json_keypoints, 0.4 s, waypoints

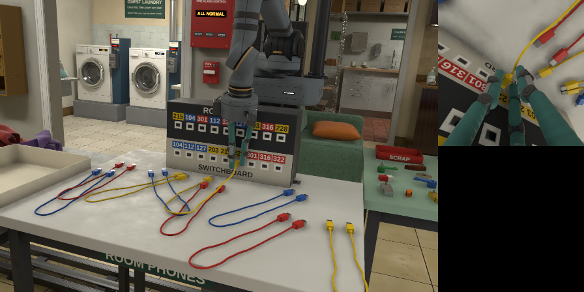R 410 7 67, -15 -5 -99, 97 -18 -14, 26. Base. Camera 1434 292 396, -92 -30 -26, -32 94 5
{"arm": {"points": [427.3, 12.5, 185.1, 386.9, 11.0, 69.8, 432.1, 2.8, 63.4]}, "base": [0.0, 0.0, 0.000]}

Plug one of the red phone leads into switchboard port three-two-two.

{"arm": {"points": [474.1, 41.5, 214.9, 432.6, 40.1, 99.6, 481.6, 31.1, 93.0]}, "base": [0.0, -0.6, 0.000]}
